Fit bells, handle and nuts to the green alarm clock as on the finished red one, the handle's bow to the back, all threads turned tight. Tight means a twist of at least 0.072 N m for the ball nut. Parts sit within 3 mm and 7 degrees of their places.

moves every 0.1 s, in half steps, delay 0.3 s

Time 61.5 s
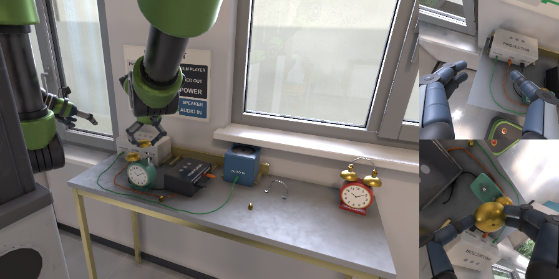C523 R443605482481598490416479451043t500471628i512530630m488532632e469536399 L382588498522567571597492477076t500547645i512454647m488454647e402570393

R525502462501500504500
R533512445503502506500
R533520445
R523530461501500504500
R512532480500500503500 L500498497
R503526494
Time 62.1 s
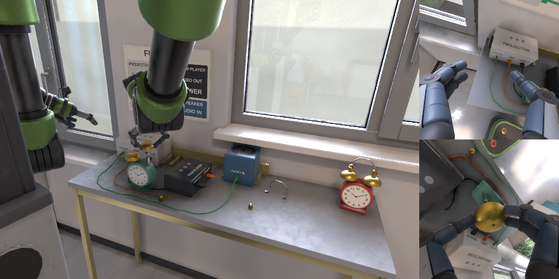C523 R446606476479597492416478451043t500471628i512530630m488532632e473543393 L382588498522567571597492477076t500547645i512454647m488454647e402570393

R500520497
hold
hold
hold
hold
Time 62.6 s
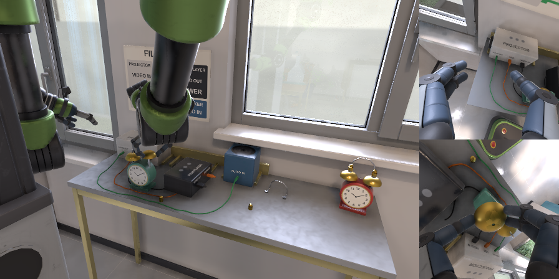C523 R448612473478597492416476451043t500471628i512530630m488532632e475548388 L382588498522567571597492477076t500547645i512454647m488454647e402570393

R501500496
R501504496
R501506496
R503508497
R501510499
